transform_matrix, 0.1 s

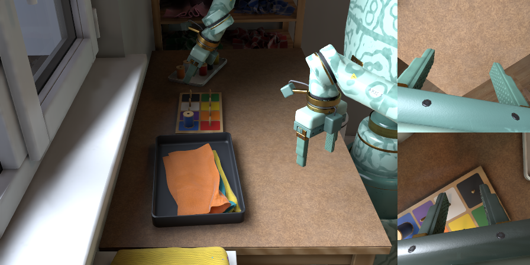R 554 -271 103, 39 -21 -90, -50 -86 -1, 45. L 359 243 127, -1 0 -100, -92 -40 1, 80. Base. Camera 761 990 715, -15 -83 -54, -98 20 -3
right matrix: 0.773 -0.503 0.387 0.554 -0.455 -0.864 -0.215 -0.271 0.442 -0.010 -0.897 0.103; gripper: 0.045
left matrix: 0.398 -0.918 -0.008 0.359 -0.918 -0.398 0.004 0.243 -0.007 0.005 -1.000 0.127; gripper: 0.080
base: 0.000 0.000 0.000

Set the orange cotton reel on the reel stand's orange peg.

right matrix: 0.738 -0.569 0.363 0.551 -0.511 -0.822 -0.250 -0.311 0.440 -0.001 -0.898 0.103
